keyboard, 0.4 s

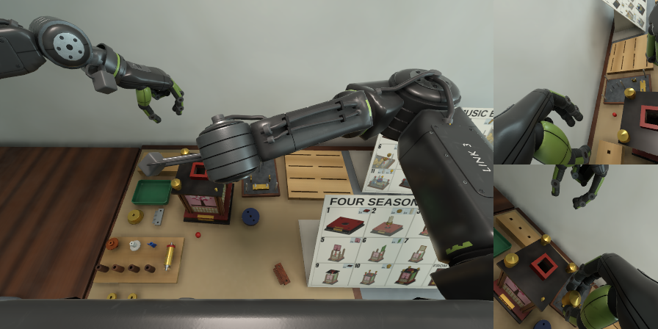R -56 399 260, 0 100 0, -19 0 98, 18, tips 15 28 124, 24 61 125, 6 61 125, -10 43 56, -22 42 51. L -197 358 403, 2 100 1, -78 2 -63, 37, tips 15 -21 124, 24 -73 126, 6 -72 125, -10 -41 66, -21 -39 60. Base. Head 0 55. Camera 680, 0 82 57, 100 0 0

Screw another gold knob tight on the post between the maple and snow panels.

R> a20 f41 e1 x15 L> r1 w1 q1
